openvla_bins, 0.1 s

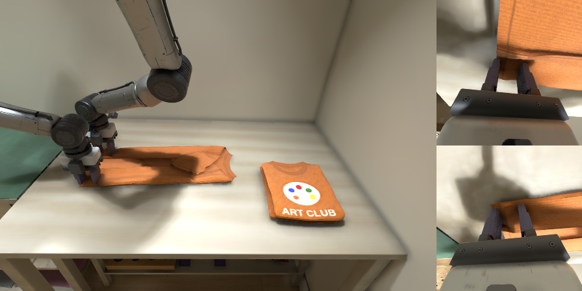R -413 17 844, -3 82 58, 100 -1 7, 33. L -405 101 724, -3 82 57, 100 0 6, 34. Base. Camera 1308, 3 -82 -57

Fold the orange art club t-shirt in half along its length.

129 128 128 128 128 127 75 129 128 128 128 129 128 73 128 128 128
